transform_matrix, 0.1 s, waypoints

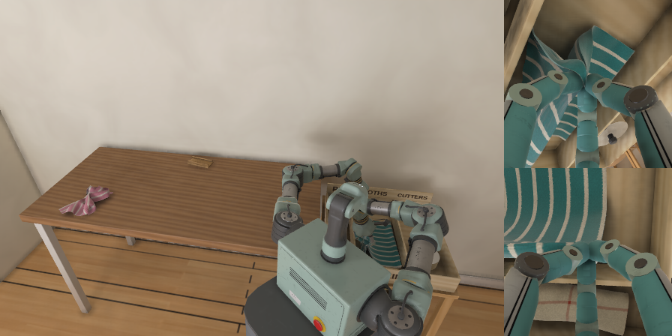R 452 135 842, 36 -18 -91, -92 -20 -33, 0, tips 0 -6 147, 6 4 148, -10 4 146. L 635 308 841, 32 -23 -92, 92 31 25, 0, tips 0 5 148, 9 -9 148, -6 -4 148. Base. Camera -507 -377 1880, 47 68 -55, 81 -58 -2
right matrix: 0.129 -0.923 0.363 0.452 -0.963 -0.205 -0.177 0.135 0.238 -0.327 -0.915 0.842; gripper: 0.000; thumb: 0.000 -0.006 0.147; index: 0.006 0.004 0.148; middle: -0.010 0.004 0.146
left matrix: -0.230 0.918 0.325 0.635 0.921 0.313 -0.233 0.308 -0.315 0.245 -0.917 0.841; gripper: 0.000; thumb: 0.000 0.005 0.148; index: 0.009 -0.009 0.148; middle: -0.006 -0.004 0.148
base: 0.000 0.000 0.000

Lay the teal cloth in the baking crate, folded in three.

right matrix: 0.135 -0.931 0.340 0.445 -0.965 -0.202 -0.169 0.143 0.226 -0.305 -0.925 0.830; gripper: 0.009; thumb: 0.000 0.010 0.138; index: -0.015 -0.008 0.132; middle: 0.010 -0.006 0.134
left matrix: -0.235 0.921 0.310 0.628 0.924 0.310 -0.222 0.316 -0.301 0.234 -0.925 0.830; gripper: 0.013; thumb: 0.000 -0.013 0.137; index: -0.012 0.007 0.133; middle: 0.015 0.008 0.132
